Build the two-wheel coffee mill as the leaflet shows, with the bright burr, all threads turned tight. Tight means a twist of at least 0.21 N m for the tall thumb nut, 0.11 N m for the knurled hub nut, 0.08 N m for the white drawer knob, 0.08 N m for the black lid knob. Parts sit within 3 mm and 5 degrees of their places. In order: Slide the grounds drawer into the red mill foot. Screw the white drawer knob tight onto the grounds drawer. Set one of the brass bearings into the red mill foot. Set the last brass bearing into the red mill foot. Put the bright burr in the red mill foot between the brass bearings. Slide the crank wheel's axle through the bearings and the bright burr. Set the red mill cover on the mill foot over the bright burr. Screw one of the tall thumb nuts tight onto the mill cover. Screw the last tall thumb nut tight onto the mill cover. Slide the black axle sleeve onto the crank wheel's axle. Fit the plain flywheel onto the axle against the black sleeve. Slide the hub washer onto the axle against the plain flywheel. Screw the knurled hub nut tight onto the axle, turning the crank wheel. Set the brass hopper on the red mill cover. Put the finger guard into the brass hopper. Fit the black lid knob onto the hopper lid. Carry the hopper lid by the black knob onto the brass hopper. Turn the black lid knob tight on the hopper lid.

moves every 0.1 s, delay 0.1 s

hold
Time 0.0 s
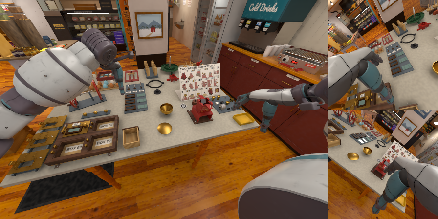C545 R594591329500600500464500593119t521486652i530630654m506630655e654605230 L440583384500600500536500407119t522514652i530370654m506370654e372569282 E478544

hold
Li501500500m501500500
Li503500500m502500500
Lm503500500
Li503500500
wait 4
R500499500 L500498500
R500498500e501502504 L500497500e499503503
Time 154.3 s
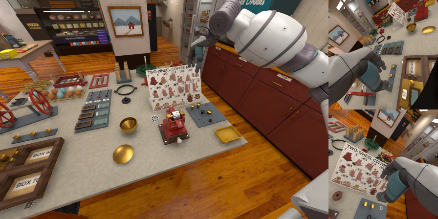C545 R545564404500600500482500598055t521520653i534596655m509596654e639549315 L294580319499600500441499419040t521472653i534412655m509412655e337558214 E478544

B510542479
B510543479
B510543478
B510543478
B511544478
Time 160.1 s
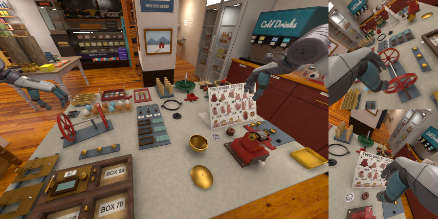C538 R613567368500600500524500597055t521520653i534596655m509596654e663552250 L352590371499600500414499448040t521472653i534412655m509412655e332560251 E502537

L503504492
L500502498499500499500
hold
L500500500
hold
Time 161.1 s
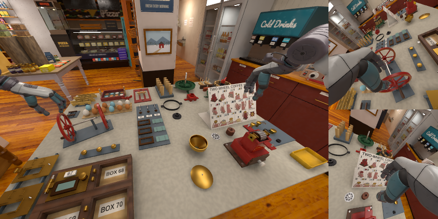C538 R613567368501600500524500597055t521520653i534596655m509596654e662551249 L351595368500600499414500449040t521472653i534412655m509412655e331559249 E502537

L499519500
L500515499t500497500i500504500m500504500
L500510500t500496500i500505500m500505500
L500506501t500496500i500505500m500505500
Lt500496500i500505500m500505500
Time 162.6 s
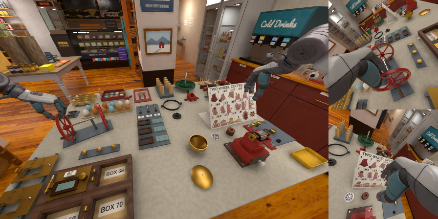C538 R613567368501600500524500597055t521520653i534596655m509596654e662551249 L350603369500600499414500448010t522460654i534429654m509430655e331561248 E502537

Lt501487496i499508498m499506497
Lt503475491i498514496m499512493
Lt504467486i497517494m498517491
Lt504468487
hold
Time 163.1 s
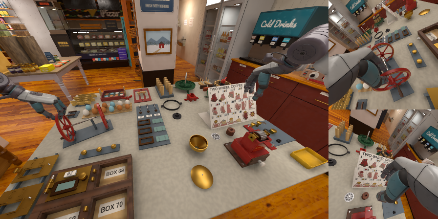C538 R613567368501600500524500597055t521520653i534596655m509596654e662551249 L350603368500600499414500448006t522458653i534431654m509431654e331561248 E502537

E498500
Lt504468487 E482500
E452500
E416500
E386500
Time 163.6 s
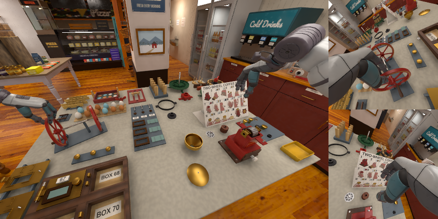C538 R592567383501600500510500599055t521520653i534596655m509596654e658551272 L332603347500600499422500437006t522458653i535432654m507431654e329561225 E494537

E372500
E376500
E399500
E435500
Li496516493m500515492
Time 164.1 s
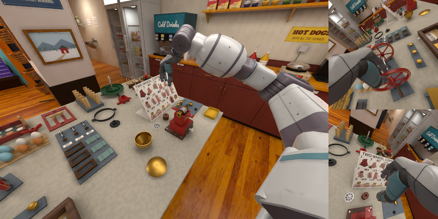C538 R493567409500600500455500589055t521520653i534596655m509596654e608551351 L293603238501600500469500405006t522458653i535432654m507431654e357561134 E461537

hold
hold
hold
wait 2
L500494500
L500488500
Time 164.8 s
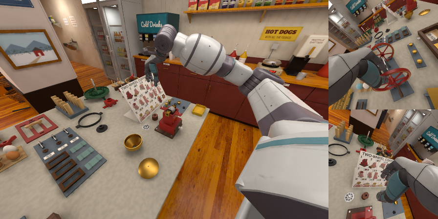C538 R485567408500600500451500587055t521520653i534596655m509596654e602551356 L293603229501600500473500404006t522458653i535432654m508431654e361561128 E459537

L500475500
L501462500
L502447500501501500500
L502442500i495517493
L502440501501502500500e493491513
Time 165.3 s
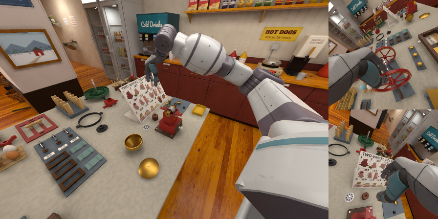C538 R485567408501600500451500587055t521520653i534596655m509596654e602551356 L293588229501600500472501404006t521458653i535432654m508431655e360558130 E459537

L504443502e492489514
L511450507500502500500
L521460511500502500500
L533473518501503499500
L542483523
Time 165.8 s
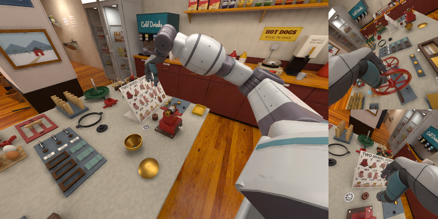C538 R485567408501600500451500587055t521520653i534596655m509596654e602551356 L299565232500600501469501405006t521457653i532431655m508431655e358555134 E459537

L549492528501502499500
L551496529501502500500
L553497530501502499500e503497493
L553498530502502499500t503470488i497519492e502499496
L553497530502502499500e500503501
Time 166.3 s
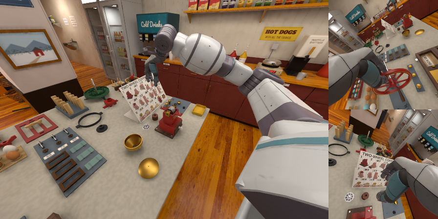C538 R485567408501600500451500587055t521520653i534596655m509596654e602551356 L320563244501600501466501406006t521457653i532431655m508431655e359555132 E459537

L553498530502503499500e498505505
L552497530
L552497531502502499500
L552496531502502499500
L553497530501503499500
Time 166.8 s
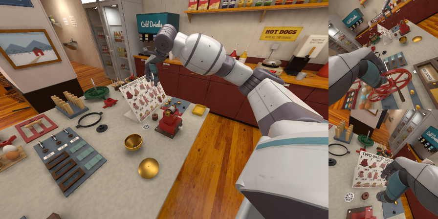C538 R485566408501600500451500587055t521520653i534596655m509596654e602551356 L349563259502600503463504407006t521457653i532431655m508431655e357558137 E459537

L553497529501502499500e493508521
L553498530501502499500e492507524
L552497530502502499500
L552498530
L552496530502502499500
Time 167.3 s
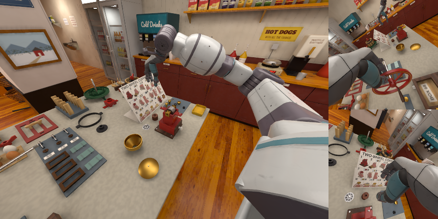C538 R485567408501600500451500587055t521520653i534596655m509596654e602552356 L373563272502600504460505409006t521457653i532431655m508431655e354561147 E459537

L552496530501503499500
L552497529501503499500
L549497527e494505540
L533498517501501500500
L513496507
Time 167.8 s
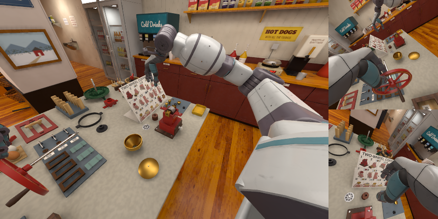C538 R485567408501600500451500587055t521520653i534596655m509596654e602551355 L400563287503600505457506410006t521457653i532431655m508431655e350566171 E459537

hold
L498497498
hold
hold
hold
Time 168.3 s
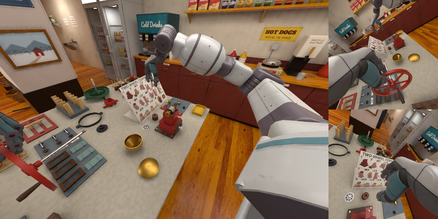C538 R485567408501600500451500587055t521520653i534596655m509596654e602551356 L402563288503600506456507410006t521457653i532431655m508431655e350566171 E459537

L502497500
L501497500501500500500
hold
hold
Lt502470488i498520491m500515492
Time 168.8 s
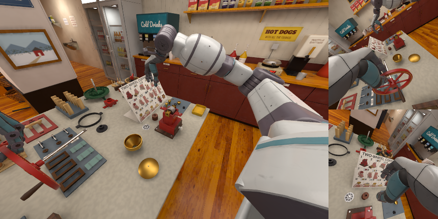C538 R485567408501600500451500587055t521520653i534596655m509596654e602551356 L402563289504600507456508410006t521457653i532431655m508431655e350566171 E459537

hold
L512497506
L531497517500501500500
L547497526500502499500
L553496531501503499500
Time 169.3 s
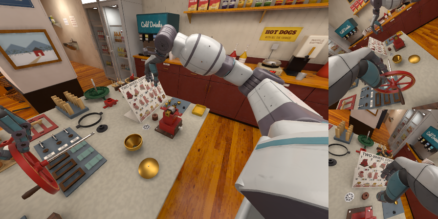C538 R485567408501600500451500587055t521520653i534596655m509596654e602552356 L409563293504600506456507411006t520457653i536434654m509430655e350567182 E459537

L554496531t505470488i494517492m498517491
L553497529502502500500e505499555
L552497528502502500500e508497556
L551497528e511498557
L552496529501502499500e514498558
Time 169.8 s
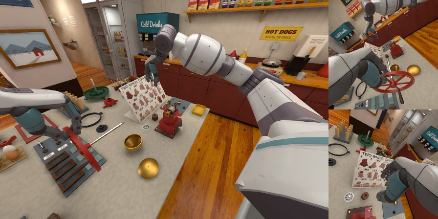C538 R485567408501600500451500587055t521520653i534596655m509596654e602551356 L436563307504600508452509413006t519458653i535434654m509430655e354567210 E459537

L552497530501502499500e516497556
L552497530501503499500t506470488e518496554
L552497529e521495554
L549500526502502500500e522498548
L544507523502502500500e522503540
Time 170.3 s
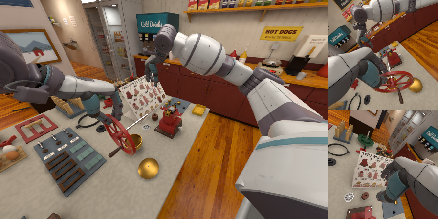C538 R485567408501600500451500587055t521520653i534596655m509596654e602551355 L462563321505600508449510414006t520458653i535434654m509430655e364565237 E459537

L534518518502502499500e517512525
L522531512502502499500t507469488e511521510
L511540507502502499500e506529497
L503543503e503531489
L501537502501501500500e502527489
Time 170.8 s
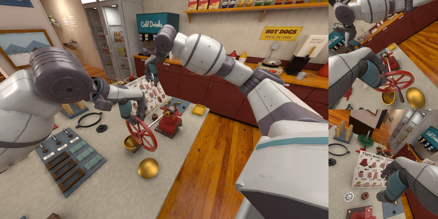C538 R485567408501600500451500587055t521520653i534596655m509596654e602551355 L475577328506599510446512417006t520458653i535433654m509430655e370576243 E459537

L502527503501501500500e502519493
L504514505e503510499
L505504507e503502504
L506499508e504499508
L506497509t508469488i495518491m498517490e504498509
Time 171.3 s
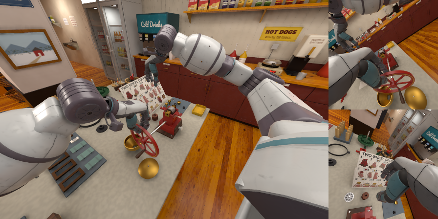C538 R485567408501600500451500587055t521520653i534596655m509596654e602552356 L477588331507599511445512417006t520458653i535433654m509430655e372581243 E459537

L506496509
L506496508
L505497508
L505497507
L504496505
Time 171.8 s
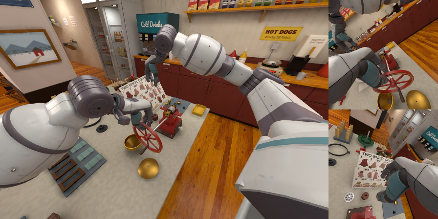C538 R485567408501600500451500587055t521520653i534596655m509596654e602551356 L480588336506599511445512417006t522458653i536433654m507431654e375581247 E459537

L502497503
L501497502
Li493519491
hold
hold
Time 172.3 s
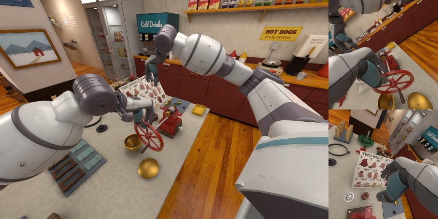C538 R485567408501600500451500587055t521520653i534596655m509596654e602551356 L481588337506599511445512417006t521458653i532433654m507431654e376581248 E459537

Li499519491m500514492
Lm500512494
L499497497
Lt503468487i494520490m500511494
hold
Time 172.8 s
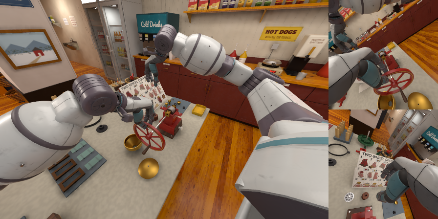C538 R485567408500600500451500587055t521520653i534596655m509596654e602551355 L480588337506599511445513417006t524459653i536433654m507433654e375581247 E459537

hold
Lt503468487i501518492
hold
Lt501468487m500509496
hold
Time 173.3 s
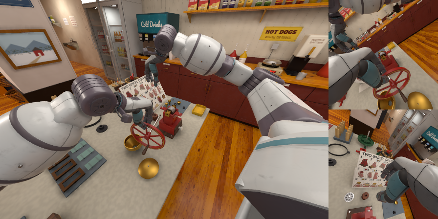C538 R485567408501600500451500587055t521520653i534596655m509596654e602551355 L480588337506599511445513417006t525459653i530432654m508435653e375581247 E459537

hold
hold
Lt500468487i498519491
hold
L500496500500501500500
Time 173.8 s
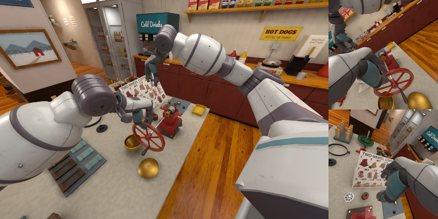C538 R485567408501600500451500587055t521520653i534596655m509596654e602551355 L480588337506599511445513417006t524459653i531432654m509433654e375581247 E459537

L500496501
L499496503500502499500
L499496504501503499500
L499496504501504499500t499468487m498512493
L500495503501504500500
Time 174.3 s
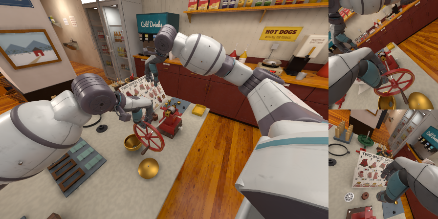C538 R485567408501600500451500587055t521520653i534596655m509596654e602551355 L480587338507599511443513419006t523459653i532432654m509433654e376581248 E459537

L499495503500503500500
L499495503500502500500
hold
L500497500501501499500
L500497500
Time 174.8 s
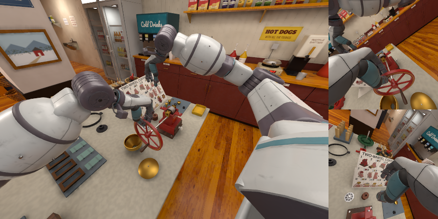C538 R485567408501600500451500587055t521520653i534596655m509596654e602551355 L480587340508599511439513422006t522459653i532433654m508432654e376581248 E459537

hold
hold
L501497499
L501497499500499500500
L501497499500498500500
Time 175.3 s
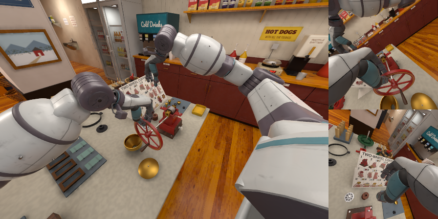C538 R485567408501600500451500587055t521520653i534596655m509596654e602551355 L480587340509599511439514422006t522459653i532433654m508432654e376581248 E459537

L501496499500497500500
L501496498500496500500t499469487i498518492
L501496498500496500500
L501497499500497500500
L501497499500497500500
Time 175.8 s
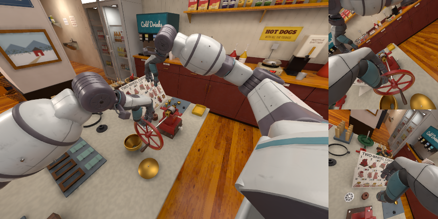C538 R485567408501600500451500587055t521520653i534596655m509596654e602551356 L480587339508599512444514418006t521459653i534434653m508431654e376581248 E459537

Lt502468487i496515493
hold
hold
hold
L500497500
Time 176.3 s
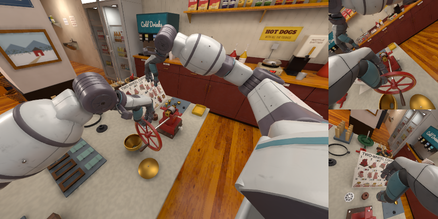C538 R485567408501600500451500587055t521520653i534596655m509596654e602551356 L480587339507599512446514417006t520459653i534435653m508431655e376581249 E459537

L499496502
L498496503
L497496503500499500500
L497497503t504467487m499515492
L497497503
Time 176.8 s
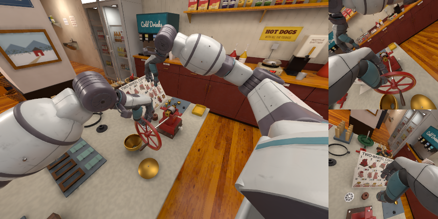C538 R485567408501600500451500587055t521520653i534596655m509596654e602551355 L480586341507599512446514417006t520459653i534435653m508431654e376580249 E459537

L497496503
L497496502
L497496503
L497497503
L497496503
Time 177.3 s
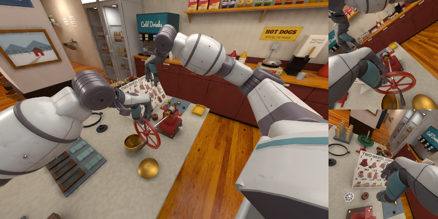C538 R485567408501600500451500587055t521520653i534596655m509596654e602551355 L478586342507599512446514417006t520459653i534435653m509431654e376580249 E459537

L497496503
L497496503
L498497502
L499497502
L499497501t505467487i495515493
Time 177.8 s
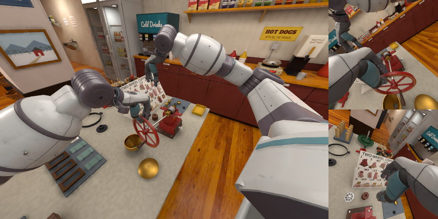C538 R485567408501600500451500587055t521520653i534596655m509596654e602551355 L477586344507599512446514417006t520459653i534435653m509431654e376580249 E459537

hold
hold
hold
L501497500
L502497501
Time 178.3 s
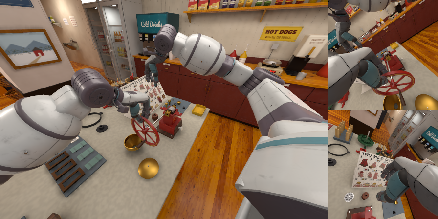C538 R485567408501600500451500587055t521520653i534596655m509596654e602551356 L477586345507599512446514417006t521459653i532434654m509432654e376580249 E459537

L504497503
L504497504
L504497504
L504497504
L504497504
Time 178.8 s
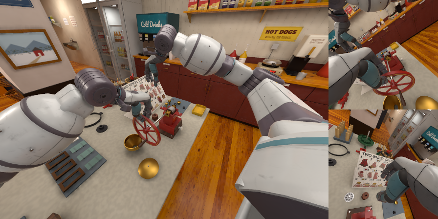C538 R485567408501600500451500587055t521520653i534596655m509596654e602551355 L478586346507599512446514417006t521459653i532434654m509432654e378580251 E459537

L505497503500499500500
L506497502500498500500
L508498501501497500500
L508498500501496500500e502499503
L507498500501496500500e502499503
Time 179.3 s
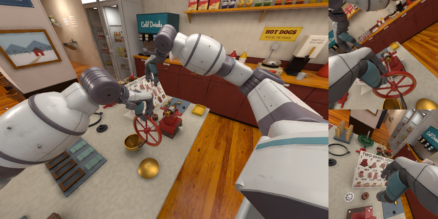C538 R485567408501600500451500587055t521520653i534596655m509596654e602551356 L481586348507599512449513415007t521459653i532433654m509432654e380580254 E459537

L506497500501496500500e501498503
L507498499501496499500e503500504
L507498500501496499500
L508497500501497499500
L501497500500500500500
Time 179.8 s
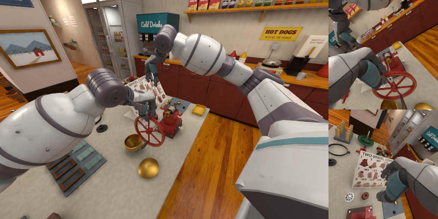C538 R485567408501600500451500587055t521520653i534596655m509596654e602551356 L484586347506599512455514412007t521459653i532433654m509432654e381579256 E459537

hold
hold
L500497500
hold
hold
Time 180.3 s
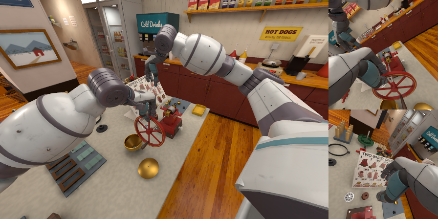C538 R485567408501600500451500587055t521520653i534596655m509596654e602551356 L484586347506599512454513412007t521459653i532433654m509432654e381579255 E459537

L500497500
L498497500502500500500
L496496498502501500500
L494496496501502500500
L491496494501503500500
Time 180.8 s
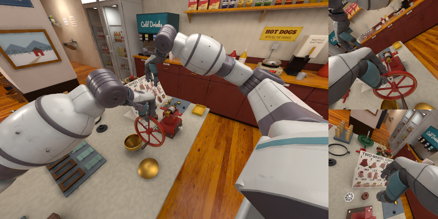C538 R485567408500600500451500587055t521520653i534596655m509596654e602551355 L483586347506599513454514412007t521459653i532433654m509431655e380579254 E459537

L489497493501504500500
L487497492501504500500
L488496492500504500500
L490496493500503500500
L494496495500503500500
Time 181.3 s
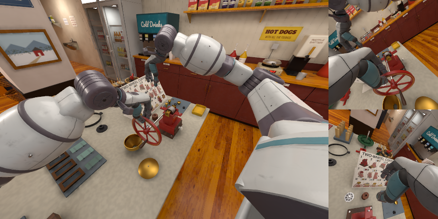C538 R485567408500600500451500587055t521520653i534596655m509596654e602551356 L477586344507599513448515416006t521459653i532433654m509432654e376580248 E459537

L497497497
L498497499
hold
hold
L500497499
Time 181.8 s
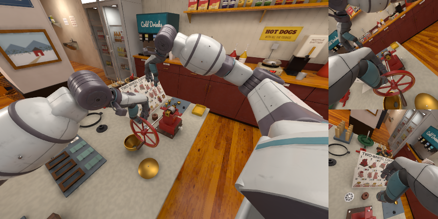C538 R485567408500600500451500587055t521520653i534596655m509596654e602551355 L475586343507599513446515417006t521459653i532433654m509432654e375580247 E459537

Lm499513493
hold
L501497499
L502497499
L503498499
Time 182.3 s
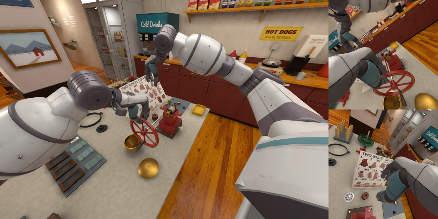C538 R485567408501600500451500587055t521520653i534596655m509596654e602551356 L476586343507599513446515417006t521459653i532433654m509432654e375580247 E459537

L504498498
L505498498
L505497498
L505497498
L504497498
